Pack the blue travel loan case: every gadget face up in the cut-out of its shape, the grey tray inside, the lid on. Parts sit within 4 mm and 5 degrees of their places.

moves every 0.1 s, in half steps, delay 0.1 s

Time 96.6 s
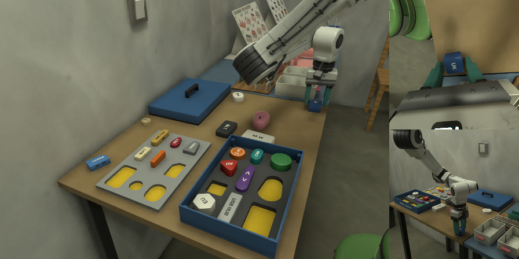C531 R606610479500600500406500535053e538553432

hold
hold
hold
hold
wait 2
R496474500500500500490
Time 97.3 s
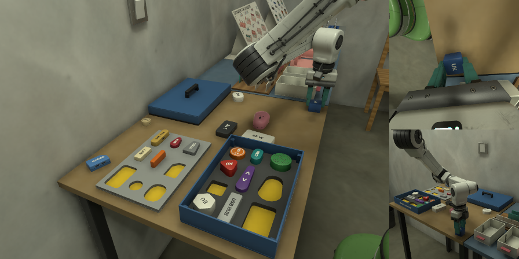C531 R606611479500600500406500535040e538553431

R486446498
R454428489500494500500
R421426479500488500500
R395446466500476500500
R384472455498464500500
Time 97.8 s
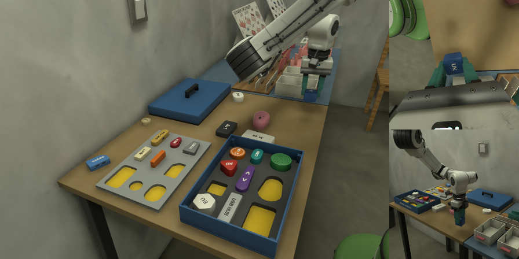C531 R597597476500600501405500531040e531547426

R381488446498456500500
R382494438500452500500
R385498429500448500500
R390500422498448500500
R395500416498448502500
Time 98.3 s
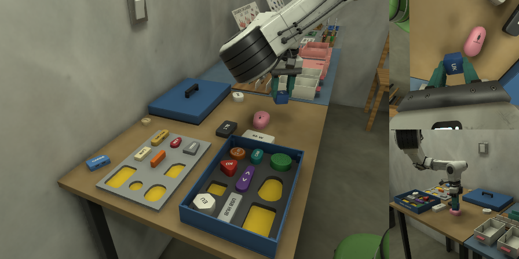C531 R566593461500600501400500491040e526534388

R403500409500448502500
R408500402500448500500
R413498398500448500500
R419498395500448500500
R424500390500450500500e577464418
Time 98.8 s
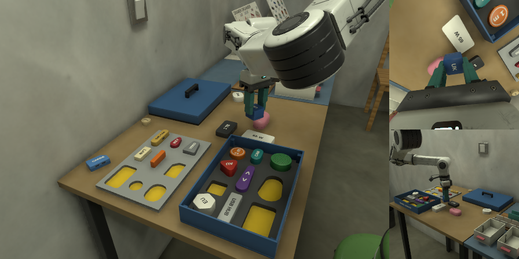C531 R540593436500600500416500445040e542523354

R428500386498450500500e574466431
R432498383498452502500e574472443
R436498383500462502500e571476451
R440500382500472500500e560476461
R443500380500484500500e549474470
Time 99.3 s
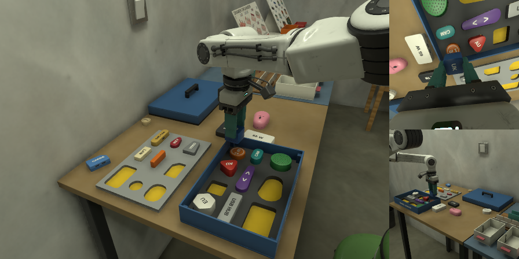C531 R521593405499600500447500415040e562515336

R448502381e542478477
R460520398498498502500e531492486
R471538423
R485546457
R496540484500500500500
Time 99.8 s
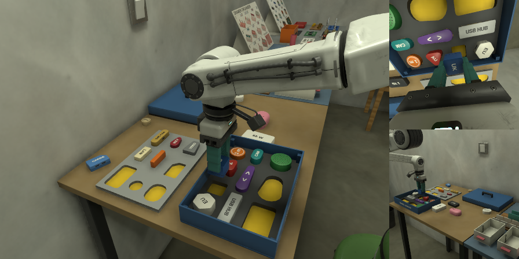C531 R509597377499600500454500411040e572512331

R500524498
hold
hold
hold
R500508500
R500516500
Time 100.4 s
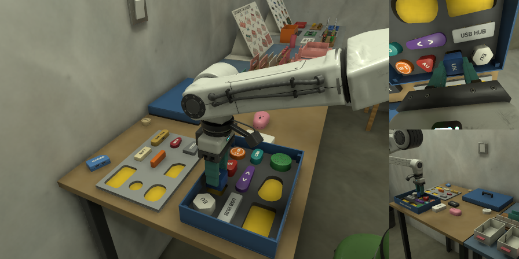C531 R508603375499600500454500411040e573515332

R500522500
R500522500
R500518502
R500512500
hold
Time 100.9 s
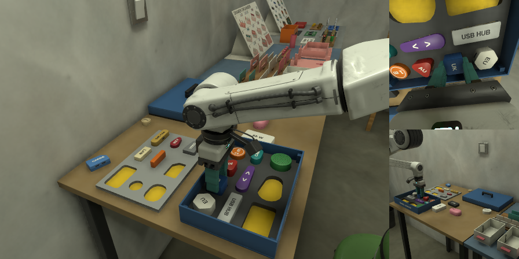C531 R508608375499600500454500411040e573518333

hold
hold
R500500502500500500510
R500500500500500500506
hold
hold
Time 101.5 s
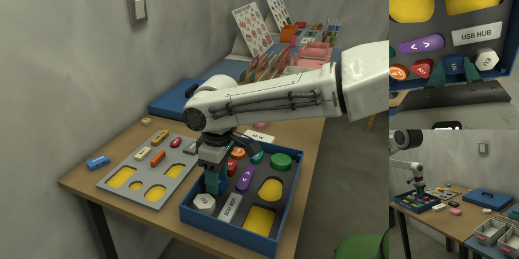C531 R508609375499600500454500411049e572519333

hold
hold
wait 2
R500474502
R500444502
R505412505e502446482
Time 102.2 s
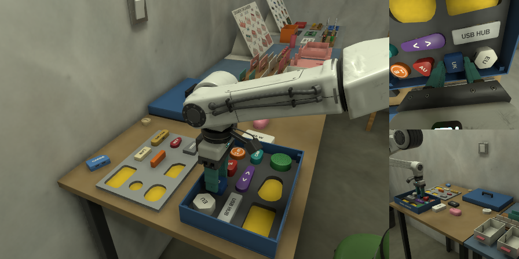C531 R508606375499600500454499411046e573518333

R512396515500502500519e504436479
R524406535500504500500e500446486
R541432560500504498500e497466492
R559464586500504498500e484490504
R568488601502506498500e477512511
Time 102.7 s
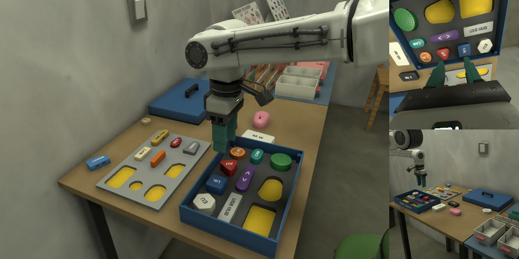C531 R514584384499600499452499412048e573505329

R573500606e466522518
R575500606500504498500
R575500606500506500500
R571506604500506500500
R561528589500504498500
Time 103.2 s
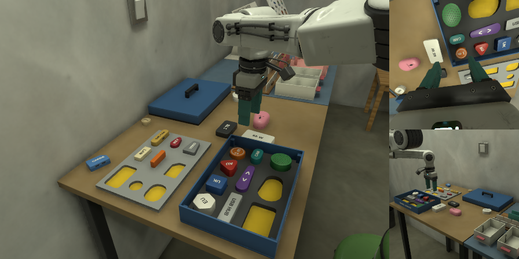C531 R534583413499600500448499415065e563511335

R548554569500504498500
R531578541502504500500
R515590520502504500500
R505574505
R500548502500502500500
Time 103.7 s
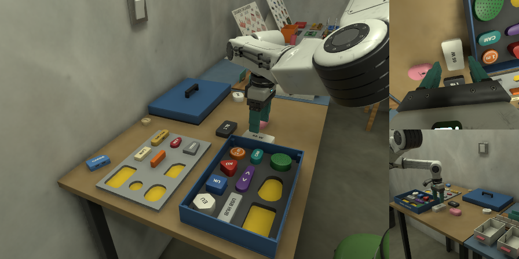C531 R543601426500600500445500417065e555526345

R500524500
hold
hold
hold
R500510498
R500522498
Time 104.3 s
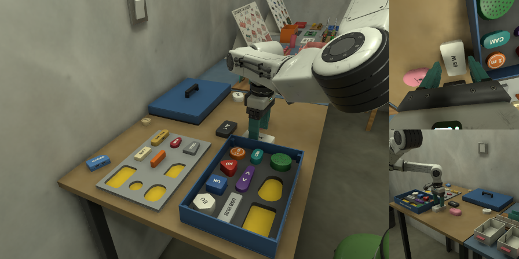C531 R543606426500600500444500417065e556529346

R500524500
R500518500500500500480
R500510500
R500504500
R500502500
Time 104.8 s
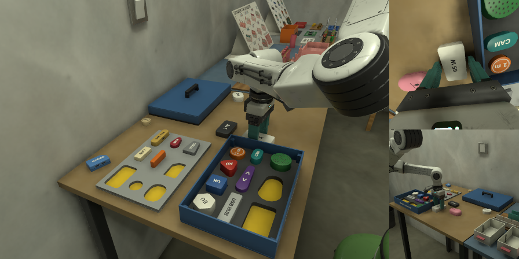C531 R543611426500600500444500417061e557531347

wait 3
R500500500500500500490
hold
hold
R500476500
R500448500500504500500
R499418488500514500500
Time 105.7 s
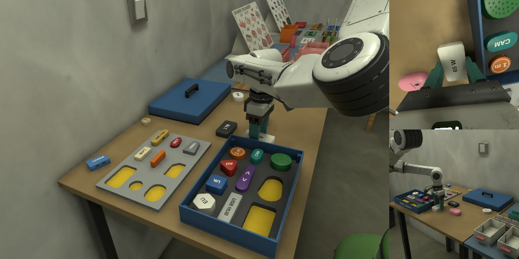C531 R543609426500600500444500417053e557531347

R495404472500526500500
R489426439500540500500
R483460411500552500500
R479484390500560500500
R476494380500560500500
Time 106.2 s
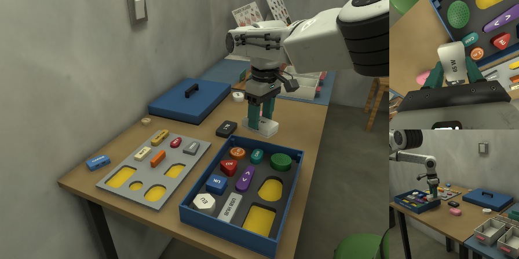C531 R541591414500600500423500436053e559510336

R477498376500560500500
R477498376500562500500
R475500376498562500500
R475504376498562500500
R477510378500562500500
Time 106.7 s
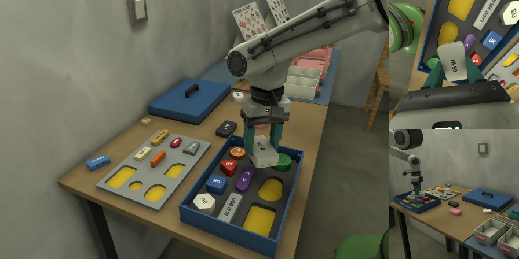C531 R534591381500600500401500488053e576486326

R478520382500560502500
R479534396500556502500e537522492
R484546419498548500500e531548492
R492546451498532500500
R495538478500518500500
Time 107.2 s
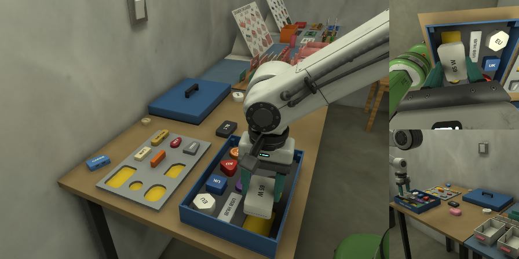C531 R529598352500600500408500538053e587488324

R499520494500508500500
hold
hold
R500498500
R500500500
R500508500500502500500
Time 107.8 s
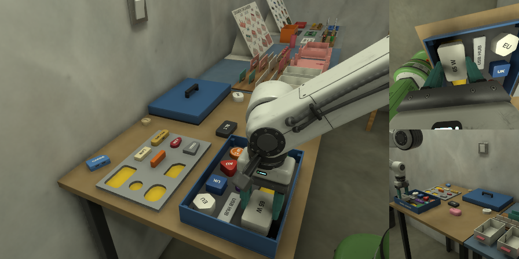C531 R529603349500600500411500546053e587492324

R498514500e502524502
R498520500e510532501
R500522502e508536503
R502518500
R500510500
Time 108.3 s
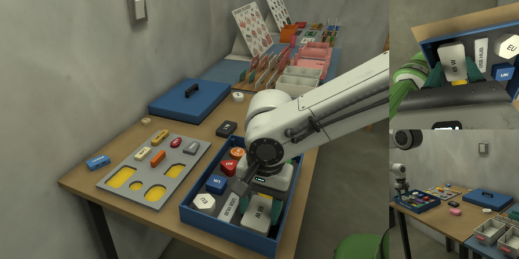C531 R528608349500600500412500547053e589498324

R500504500
hold
hold
R500500500500500500510
R500500500500500500505
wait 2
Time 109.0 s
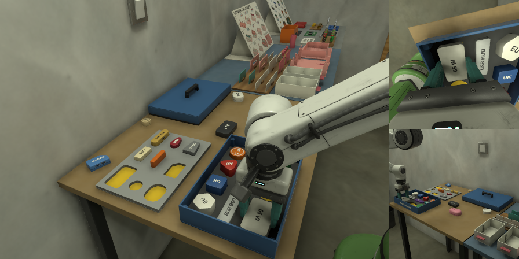C531 R528609349500600500412500547053e589500325

hold
hold
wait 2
R502474504
R503448512
R509444543
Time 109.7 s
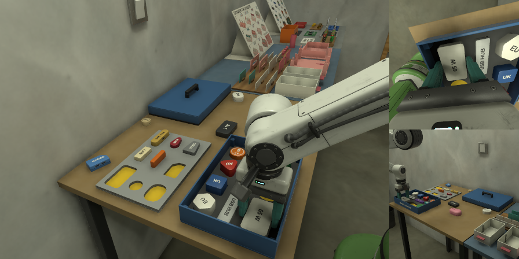C531 R528608350500600500412500547058e589499324

R518456582
R525476612500498500500
R529492625500498500507
R530500631500498500500
R530498631500498500500
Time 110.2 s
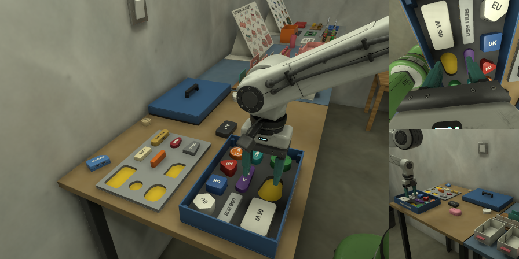C531 R533598372500600500411500546058e584495325

R530498631500496498500
R530500631
R530500631500498500500
R532500631502498500500
R532500631502496500500
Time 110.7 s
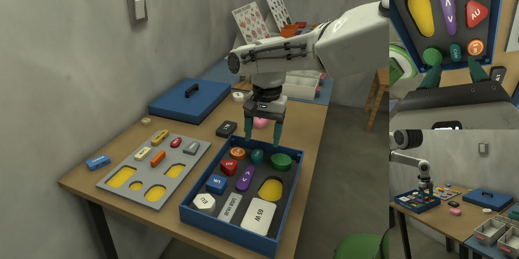C531 R541598407500600500410500544065e564510334

R530500631
R530502631500498500500
R532508631500498500500
R529516621500498500500
R525522606500498500500
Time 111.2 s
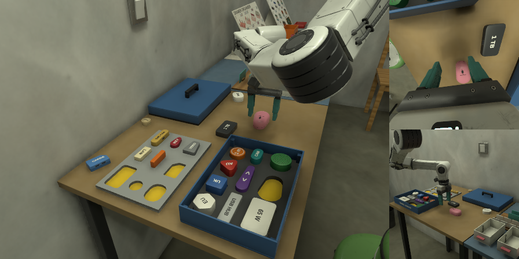C531 R549599443500600500409500541065e542532360

R517526573
R509528541
R504518516
hold
hold
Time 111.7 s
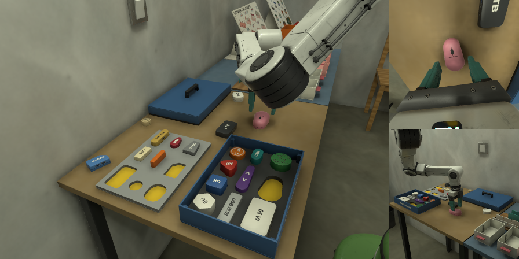C531 R553605460500600500409500541065e537543378

hold
R498514500
R498528500
R500530500
R500524500500500500481
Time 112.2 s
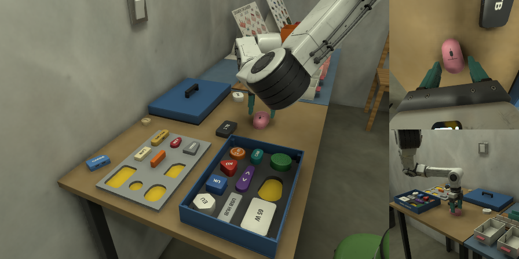C531 R553609460500600500409500541065e538544378

R500514500
R500506500
R500502500
hold
hold
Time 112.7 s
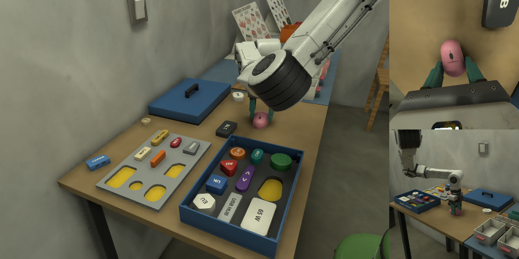C531 R553612460500600500409500541053e539545378

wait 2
R500484498500500500490
R500468496
R497456488500494500500e500492486
R493452479500488500500
R492454463500476500500
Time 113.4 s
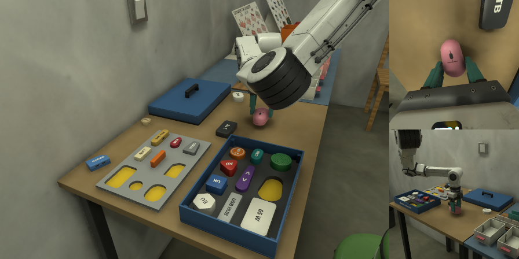C531 R552606459500600500408500539053e538543377

R488460451500466500500
R485468443498454500500
R485476439498444500500
R484482435500436500500
R484488433500432500500
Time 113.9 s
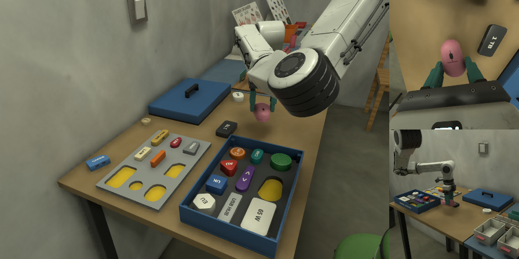C531 R549597446499600500400499505053e547541363

R486492433500432498500
R486494433500432498500
R488496433500430500500
R488498433498430500500e587510465
R488498433498432500500e585512474
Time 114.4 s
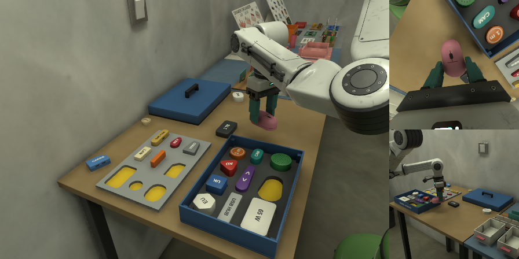C531 R545595428500600500418500443053e568541348

R488500433498432500500
R490500433500430500500
R492500432500430500500
R492500432500432500500
R492500432500432500500
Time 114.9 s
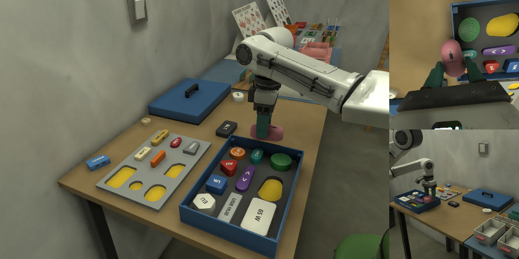C531 R542595409500600500469500405053e591544342

R494500432500432500500e558496493
R496502432498432500500e547486488
R496504430498430500500e548494496
R496504432500430500500e554508510
R496508434500432500500e548512514
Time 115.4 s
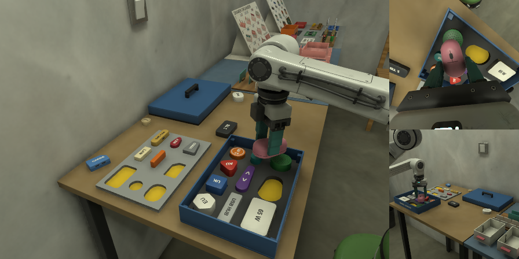C531 R541595391500600500533500405053e607543341

R496512436500434500500e534494502
R497518442500440500500e528494501
R498522450500448500500e525508511
R498524464498460500500e520516516
R499524476498470500500
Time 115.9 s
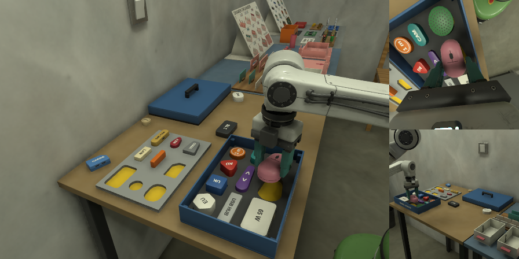C531 R540599375500600500579500439053e617544343

R501522488500482500500
R499518494500490500500
hold
R500502500
hold
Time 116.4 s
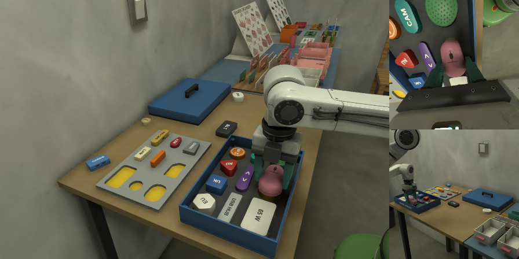C531 R540604371500600500588500453053e619547346

hold
R502508500
R502516500
R500520500
R500520500
R500516500
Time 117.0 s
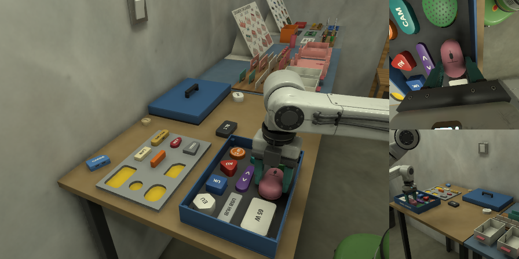C531 R540608371500600500588499453053e619548347

R500512500
R500506500
hold
hold
R500498500500500500510
R500500500500500500505
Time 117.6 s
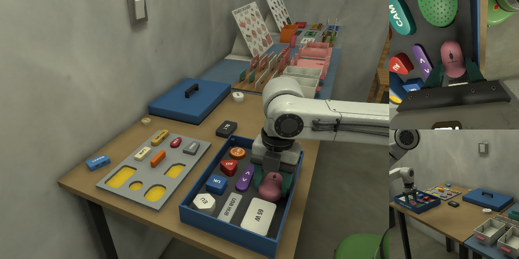C531 R540610371500600500588500453053e619549348

hold
hold
hold
hold
hold
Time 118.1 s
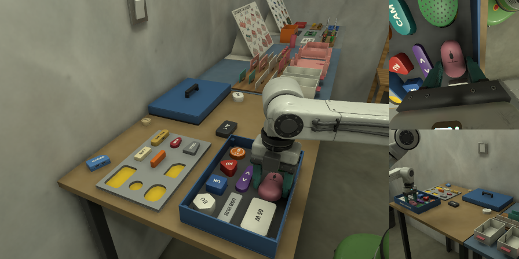C531 R540610371500600500588500453058e619549348

R500498500
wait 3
R500472500
R500444504
R495430523e480484482
R488434550500502500500e454474469
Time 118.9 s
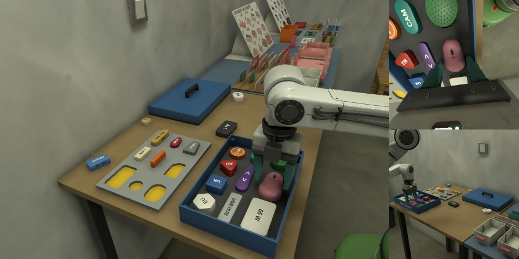C531 R540603372500600500588500453058e619547347

R478458587e422482475
R474484616e398500490
R469498631500502500500e378504505
R470500633e364498512
R467500631502502500500e363502531
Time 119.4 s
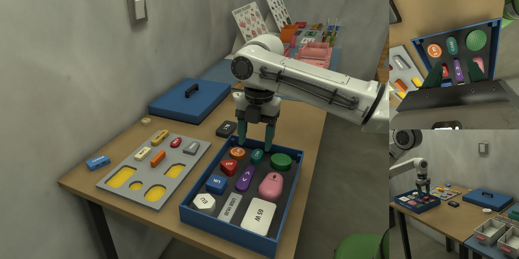C531 R533595399500600499587499451058e597545343

R467502631502502500500e361504547
R468506633e373514568
R469512629500502502500e382512578
R472526618e401508578
R476536602502502502500e428514575
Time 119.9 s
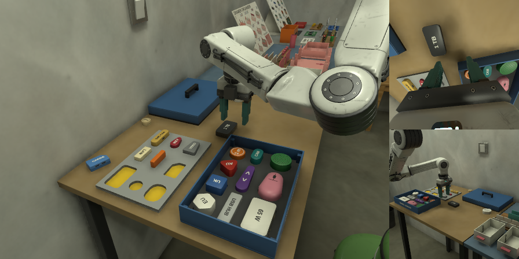C531 R524597434500600499587499450058e561546357

R484540566
R490538533
R495522511
R498508502
hold
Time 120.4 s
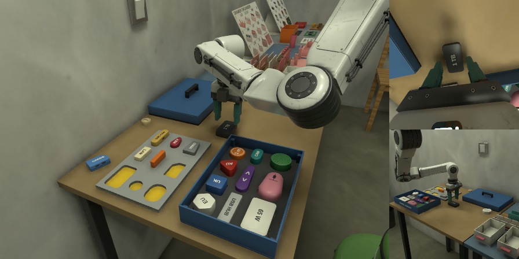C531 R521606446500600500586500449058e551550369

hold
R500514500
R500530500
R500534500
R500528498500502500481
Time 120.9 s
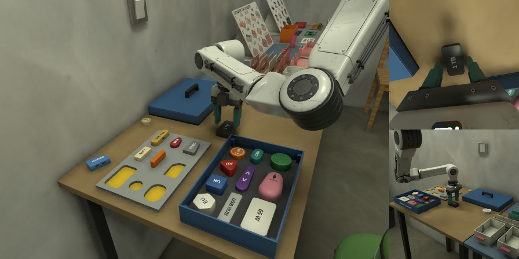C531 R521610446500600500586500449058e552551369

R500516498
R500506500
R500502500
hold
hold
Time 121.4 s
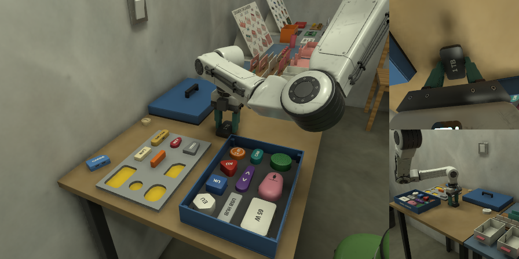C531 R521613446500600500586500449047e553552370

hold
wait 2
R493478495500500500490
R482456486e484478488
R454446467e477464479
R425448447e479458472
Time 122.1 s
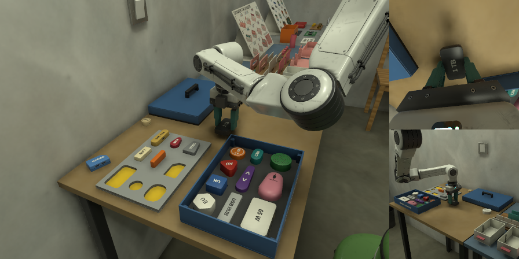C531 R519609445500600500586500449047e552550368

R407462433500498500500e481460474
R401478427e483462478
R399490428500496500500e482466484
R397494428e479468490
R396498426500498502500e475470497
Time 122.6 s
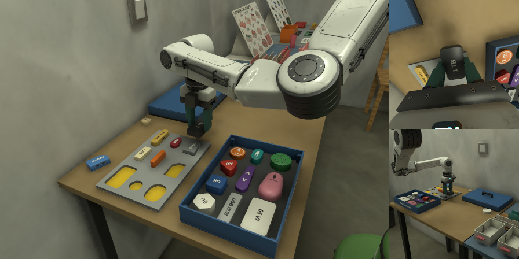C531 R496600428501600500587500450046e547540362

R396498426500498502500e472470503
R398500426e467470512
R398500426498498502500e460468519
R398502426498496502500e455470530
R399506428e450468540
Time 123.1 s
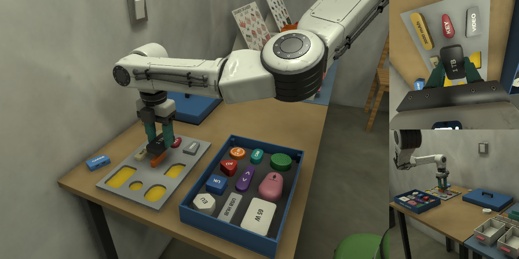C531 R468600407501600500588500452046e538532365

R410514436500498502500
R421520445
R445526460498498502500
R469526478
R487518491
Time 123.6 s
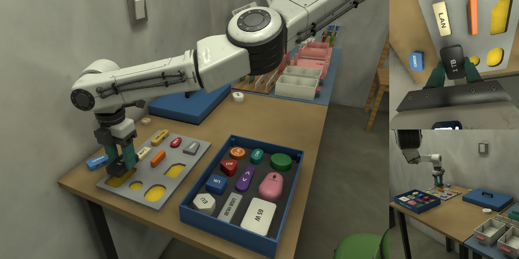C531 R446605391501600501589500454046e525525379

hold
hold
hold
R502508502
R502514502
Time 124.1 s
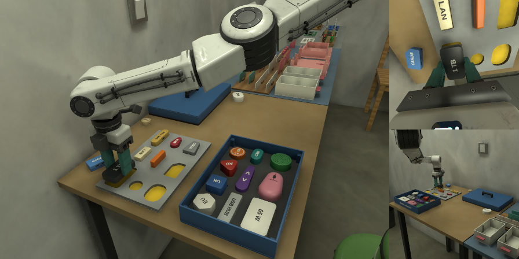C531 R444607390500600500589500454046e523524382

R502518502
R500518500
R500516500
R500510500
R500504500
